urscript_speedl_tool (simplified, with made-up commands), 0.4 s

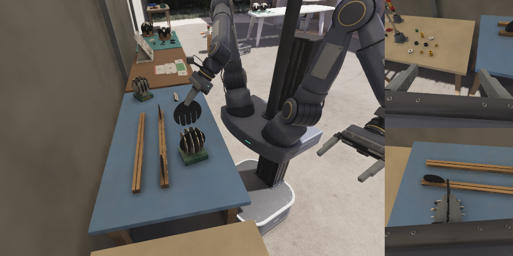R -51 396 690, -62 75 -23, -35 -1 93, 2. L 395 448 373, -79 47 -38, -37 13 92, 110. Base. Camera 694, -4 61 79, 100 7 0

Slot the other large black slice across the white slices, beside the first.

right: speedl(in_tool([-0.011, -0.001, 0.012, 0.03, 0.00, 0.00]), a=5)
right: rq_move(255)
left: speedl(in_tool([0.000, 0.000, 0.000, 0.00, 0.00, 0.00]), a=5)
left: rq_move(0)
set_base([0.000, 0.000, 0.000])
